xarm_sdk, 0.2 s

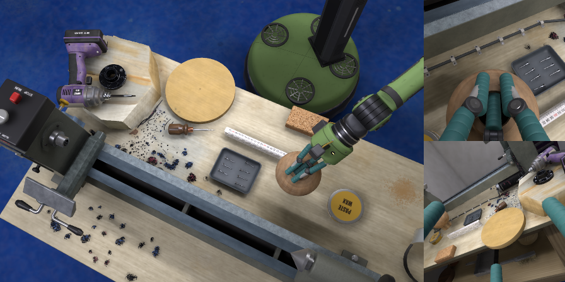R 455 -24 1123, 62 78 -7, 78 -63 -1, 102. L 436 660 1030, 77 20 -60, 51 -76 40, 14. Camera 637 826 1991, -4 -31 -95, -95 32 -6
right.set_servo_cartesian([454.8, -23.7, 1122.8, -169.4, -86.0, 40.6])
right.set_gripper_position(850)
left.set_servo_cartesian([435.8, 660.4, 1029.8, 146.3, -43.6, 58.8])
left.set_gripper_position(114)

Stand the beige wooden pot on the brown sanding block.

right.set_servo_cartesian([454.6, -23.9, 1122.5, -169.4, -85.9, 40.6])
left.set_servo_cartesian([434.1, 657.6, 1037.4, 146.1, -43.7, 58.8])
left.set_gripper_position(0)
